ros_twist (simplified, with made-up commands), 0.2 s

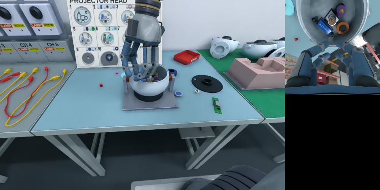R 617 181 881, -20 19 -96, -69 -73 0, 15, tips 18 -15 147, 18 16 147, -18 14 147, -18 -15 146. Base. Head -4 43. Camera 317 184 1071, 73 -5 -68, -7 -100 0

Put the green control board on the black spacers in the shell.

twist: {linear: {x: -0.001, y: 0.000, z: 0.013}, angular: {x: 0.00, y: 0.00, z: 0.00}}
gripper: {position: 0.014}
thumb: {thumb_x: 0.000, thumb_y: 0.000, thumb_z: 0.000}
index: {index_x: 0.000, index_y: -0.004, index_z: -0.005}
middle: {middle_x: 0.000, middle_y: 0.000, middle_z: 0.000}
ring: {ring_x: 0.000, ring_y: 0.000, ring_z: 0.000}
cmd_vel: {linear: {x: 0.000, y: 0.000}, angular: {z: 0.00}}
head: {pan: 0.00, tilt: 0.00}
